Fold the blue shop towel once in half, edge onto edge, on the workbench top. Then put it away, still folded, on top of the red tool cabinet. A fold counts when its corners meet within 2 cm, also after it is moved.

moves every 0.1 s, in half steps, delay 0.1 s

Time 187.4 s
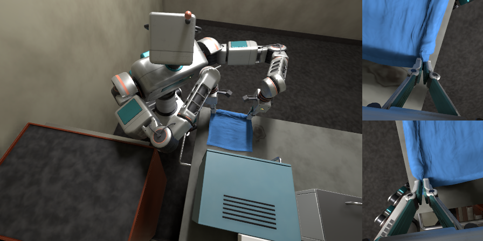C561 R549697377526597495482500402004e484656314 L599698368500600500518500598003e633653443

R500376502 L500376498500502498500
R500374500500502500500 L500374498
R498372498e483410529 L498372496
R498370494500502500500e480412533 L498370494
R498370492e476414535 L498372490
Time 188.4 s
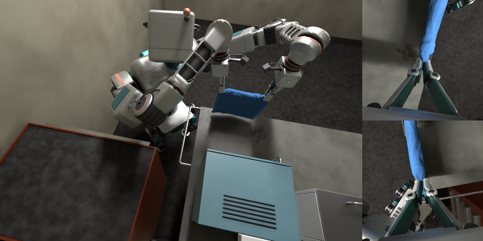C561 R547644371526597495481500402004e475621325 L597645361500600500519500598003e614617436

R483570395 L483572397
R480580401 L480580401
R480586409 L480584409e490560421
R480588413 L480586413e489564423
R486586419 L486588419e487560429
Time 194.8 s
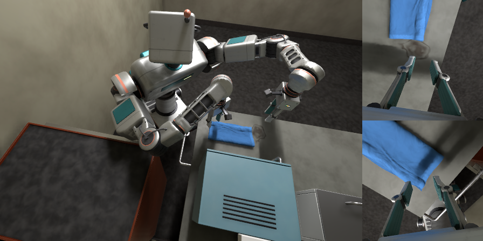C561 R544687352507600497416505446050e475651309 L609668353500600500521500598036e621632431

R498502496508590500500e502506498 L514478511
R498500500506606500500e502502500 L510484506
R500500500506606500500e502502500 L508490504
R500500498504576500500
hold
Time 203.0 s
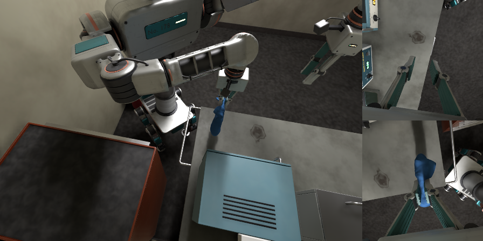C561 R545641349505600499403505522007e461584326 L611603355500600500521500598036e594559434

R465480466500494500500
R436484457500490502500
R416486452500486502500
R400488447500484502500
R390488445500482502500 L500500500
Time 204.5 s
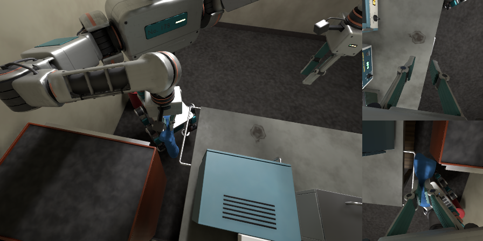C561 R486632316503600500401503485007e401580315 L611603355500600500521500598036e594559434

R382492443500480504500
R382496443500480504500
R380506445500482504500
R380516447500486504500
R380530453
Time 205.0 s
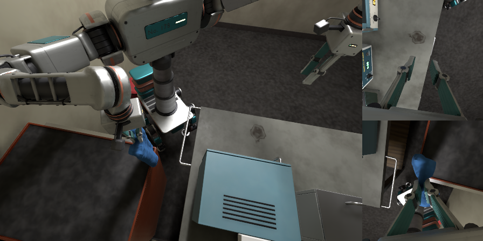C561 R463630304501600500404501472007e379582321 L611603355500600500521500598036e594559434

R382538457
R386548459
R388554461
R390562463
R394568463
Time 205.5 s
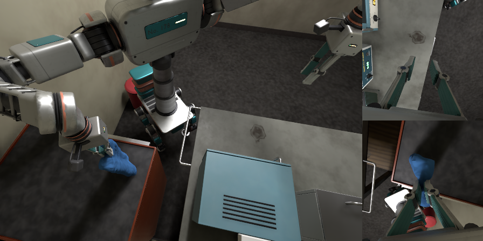C561 R434639293501600500405501468007e360592329 L611603355500600500521500598036e594559434

R397574465
R399578465
R401580468
R401582466
R403582468
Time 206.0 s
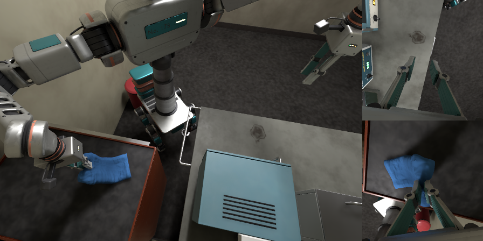C561 R411655285500600501405501468007e348604339 L611603355500600500521500598036e594559434

R403582468
R409578470
R415574470
R427566475
R439558479
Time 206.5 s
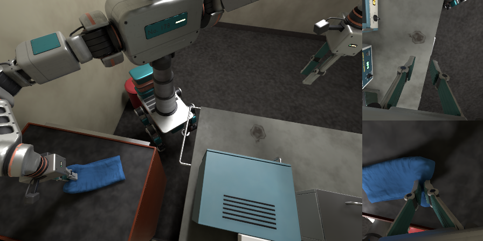C561 R391673278500600501405500468007e341611346 L611603355500600500521500598036e594559434

R455548486
R468538491
R484522495
R492510498
hold
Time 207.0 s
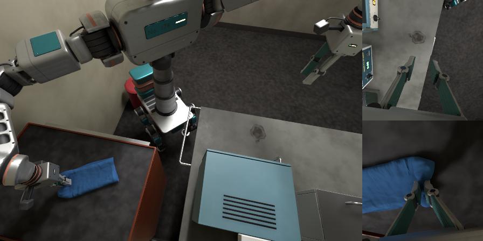C561 R381683275500600500405500468007e340613348 L611603355500600500521500598036e594559434

hold
hold
R500500500500498500540
R500500500500498500540
R500500500500500500540
R500500500500500500535
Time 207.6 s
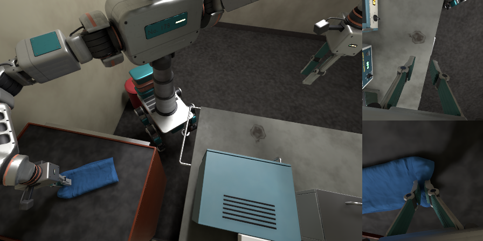C561 R381684275500600500406500467015e340613348 L611603355500600500521500598036e594559434

hold
hold
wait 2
R502496500
R502474500
R506446502e502502500
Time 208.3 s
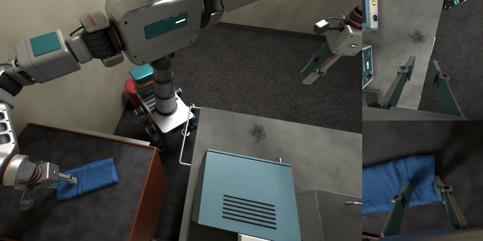C561 R381684275500600500406500467050e340613348 L611603355500600500521500598036e594559434

R518416509e502500498
R535400520
R555398528
R566406537
R570420537
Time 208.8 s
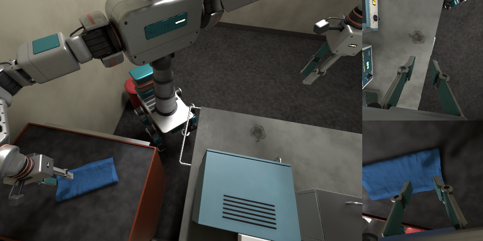C561 R385669277500600500406500467050e340612348 L611603355500600500521500598036e594559434

R564430535
R555442530
R543454524
R527472515
hold
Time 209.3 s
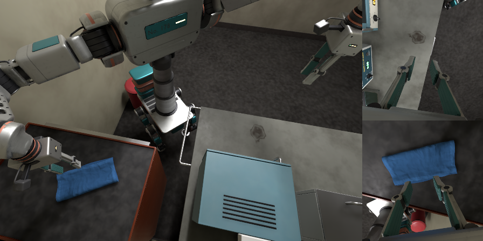C561 R399651285500600500406500467050e343608344 L611603355500600500521500598036e594559434

hold
hold
hold
hold
hold
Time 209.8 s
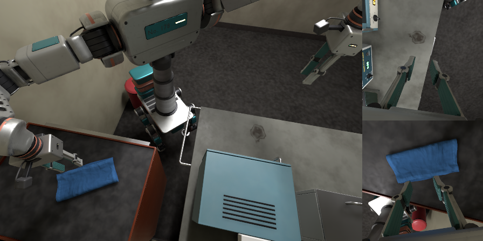C561 R401650286500600500406500467050e344608343 L611603355500600500521500598036e594559434

hold
hold
hold
hold
hold
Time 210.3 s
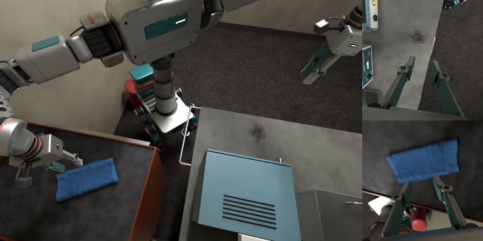C561 R401650286500600500406500467050e344608343 L611603355500600500521500598036e594559434

done
